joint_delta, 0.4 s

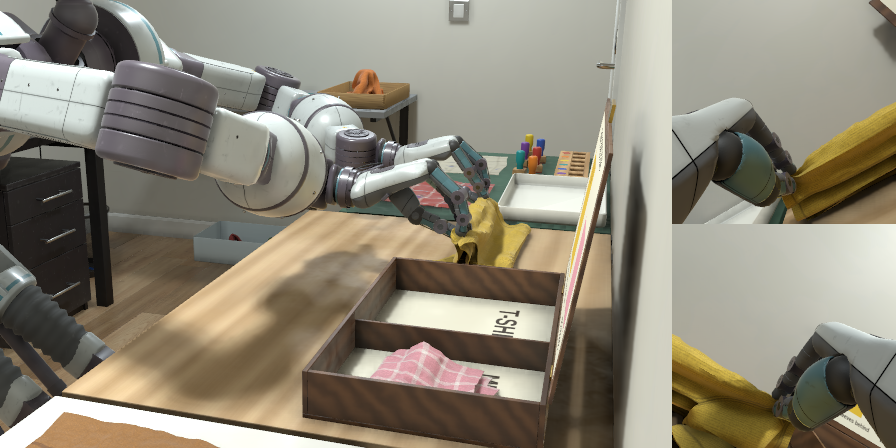R joints 127 27 -112 116 -5 -90 110, 811 41 87, 75 0 -66, 66 0 75, 0, tips 21 48 153, 30 64 155, 6 62 153. L joints 90 71 -72 122 -20 -52 97, 805 314 78, 76 1 -65, -65 -1 -76, 0, tips 21 -47 154, 30 -65 155, 6 -61 153. Torso joints 280. Base. Camera 998 -1203 438, -29 92 -27, 95 30 0

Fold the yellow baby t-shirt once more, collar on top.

R490496485511484480512500t506539482i499473487m501489494 L477505497508470493520500t505460481i498528487m501510494 B500500500
